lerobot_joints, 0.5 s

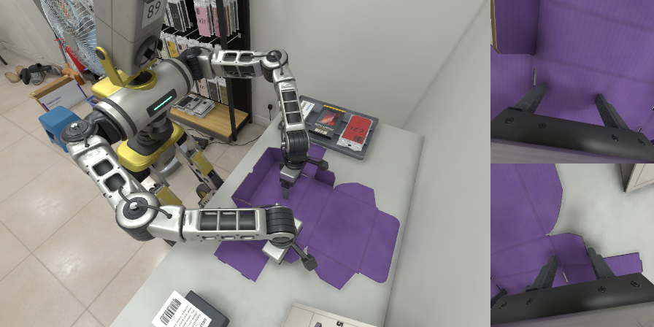R joints 87 17 -89 51 -87 79 -142, 607 -120 39, 8 16 -98, -9 -98 -17, 58. L joints 97 20 -111 75 -81 72 -126, 528 95 15, 5 0 -100, 1 -100 0, 92. Torso joints 318. Base. Camera 655 -351 702, -36 51 -78, 84 54 -4
{"right_j1.pos": 86.6, "right_j2.pos": 17.5, "right_j3.pos": -89.2, "right_j4.pos": 50.5, "right_j5.pos": -87.1, "right_j6.pos": 78.8, "right_j7.pos": -142.2, "right_grip.pos": 53, "left_j1.pos": 96.7, "left_j2.pos": 19.8, "left_j3.pos": -110.6, "left_j4.pos": 75.3, "left_j5.pos": -81.4, "left_j6.pos": 72.3, "left_j7.pos": -126.0, "left_grip.pos": 83, "t1.pos": 317.5, "forward.pos": 0.0, "left.pos": 0.0, "turn_left.pos": 0.0}

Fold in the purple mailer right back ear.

{"right_j1.pos": 88.2, "right_j2.pos": 15.0, "right_j3.pos": -85.8, "right_j4.pos": 49.1, "right_j5.pos": -83.7, "right_j6.pos": 79.3, "right_j7.pos": -141.4, "right_grip.pos": 34, "left_j1.pos": 95.3, "left_j2.pos": 19.4, "left_j3.pos": -111.1, "left_j4.pos": 74.3, "left_j5.pos": -81.8, "left_j6.pos": 71.2, "left_j7.pos": -126.6, "left_grip.pos": 83, "t1.pos": 316.5, "forward.pos": 0.0, "left.pos": 0.0, "turn_left.pos": 0.0}
